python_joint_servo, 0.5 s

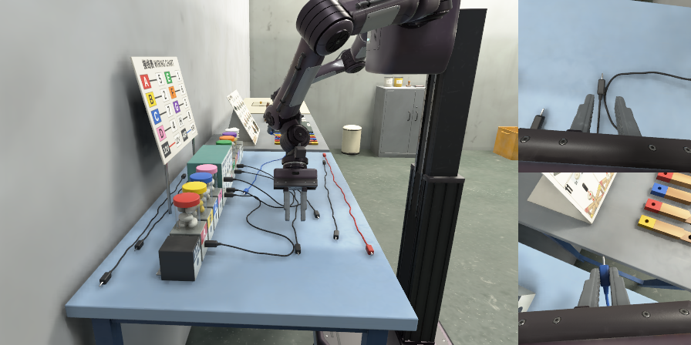R joints 2 62 -18 79 -38 -47 -57, 459 -596 110, 26 -48 -84, -89 -46 0, 13. L joints 77 33 -130 93 -75 -28 70, 368 336 78, -1 55 -84, 100 2 0, 28. Torso joints 914. Base. Camera 407 1150 462, 6 -95 -31, -100 -6 0
right.servo_j([0.032, 1.079, -0.316, 1.373, -0.661, -0.825, -0.998])
right.gripper.move(0.013)
left.servo_j([1.340, 0.582, -2.267, 1.616, -1.306, -0.481, 1.230])
left.gripper.move(0.028)
torso.move(0.914)
base.move(0.000, 0.000, 0.000)

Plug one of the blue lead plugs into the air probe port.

right.servo_j([0.044, 1.137, -0.445, 1.431, -0.520, -0.636, -1.266])
right.gripper.move(0.000)
